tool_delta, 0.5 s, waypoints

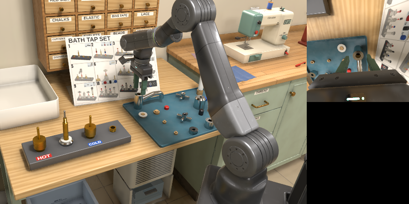R 1 659 1217, 0 100 0, -51 0 86, 54. Camera 760, 5 51 86, 100 -9 0

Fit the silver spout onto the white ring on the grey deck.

R500500542500500501500
